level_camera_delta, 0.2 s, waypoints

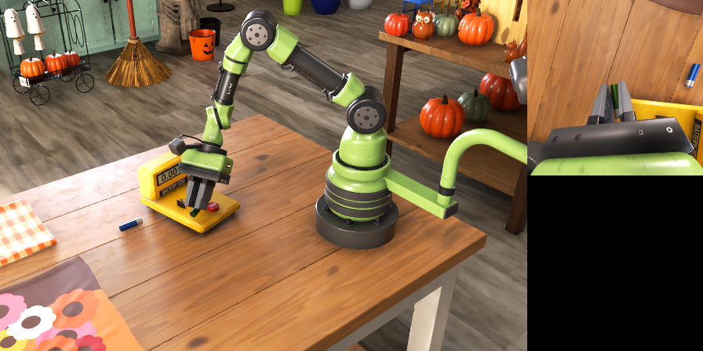R -139 636 971, -25 80 -55, -91 0 42, 13. Camera 737, 0 51 86, 100 1 0

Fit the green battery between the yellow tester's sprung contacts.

R490502554503519499487
